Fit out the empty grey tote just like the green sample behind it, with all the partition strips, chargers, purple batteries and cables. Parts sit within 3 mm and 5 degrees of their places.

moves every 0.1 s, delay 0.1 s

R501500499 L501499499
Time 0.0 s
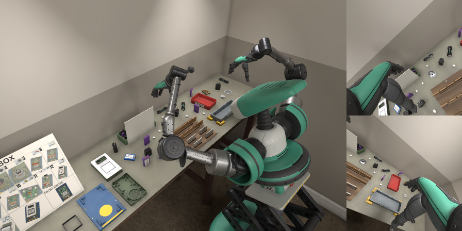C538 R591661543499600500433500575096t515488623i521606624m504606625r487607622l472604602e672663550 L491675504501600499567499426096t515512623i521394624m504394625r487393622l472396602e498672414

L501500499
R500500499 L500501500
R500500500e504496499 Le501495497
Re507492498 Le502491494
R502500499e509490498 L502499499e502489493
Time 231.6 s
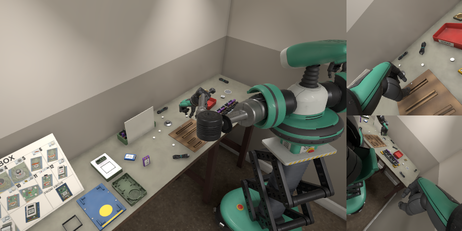C538 R718660536500600502413499550003t515534624i516560625m506543574r490540566l478539560e772674481 L518715517499600499567500425007t515469624i515437625m507457574r490460566l479460559e540644414

L459498450e532488472
L460498449499501500500e529489478
L460498449499501500500e524491483
L460498449500502500500e519498486
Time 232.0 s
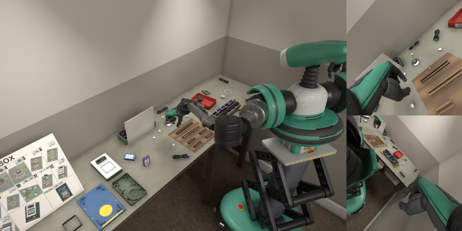C538 R718660536500600502413499550003t515534624i516560625m506543574r490540566l478539560e772674481 L502714498500600499565500424007t515469624i515437625m507457574r490460566l479460559e550641405

L460498449e514506488
L460498449499501500500e509514490
L461499449499501500500
L463499453
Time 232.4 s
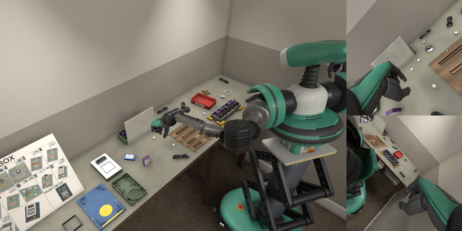C538 R718660536500600502413499550003t515534624i516560625m506543574r490540566l478539560e772674481 L484713476500600499564499423007t515469624i515437625m507457574r490460566l479460559e556643400

L467499458499501500500
L472501464
L478505471500501500500
L486510482
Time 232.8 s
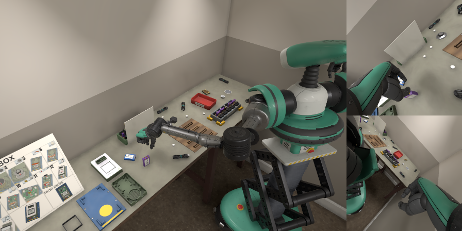C538 R718660536500600502413499550003t515534624i516560625m506543574r490540566l478539560e772674481 L470713458501600499563499422007t515469624i515437625m507457574r490460566l479460559e556650399

L493513492
L498510498
hold
hold
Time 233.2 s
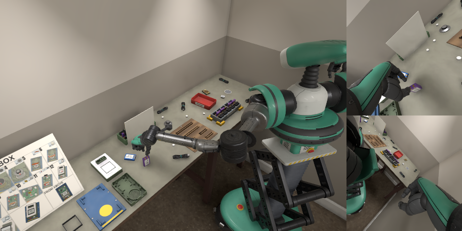C538 R718660536500600502413499550003t515534624i516560625m506543574r490540566l478539560e772674481 L466718453501600499562499422007t515469624i515437625m507457574r490460566l479460559e554654400

hold
L500503499t500502500i500498500
L501508499
L501512499500501500500
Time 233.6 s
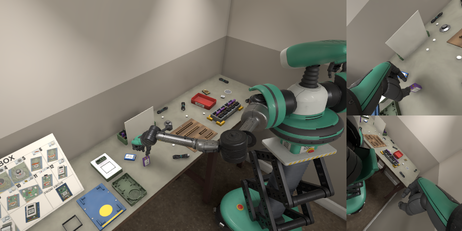C538 R718660536500600502413499550003t515534624i516560625m506543574r490540566l478539560e772674481 L466718453500600499562499422008t515470624i516437625m507457574r490460566l479460559e554654400

L501514499
L501514499500501500500
L501512500
L500509500
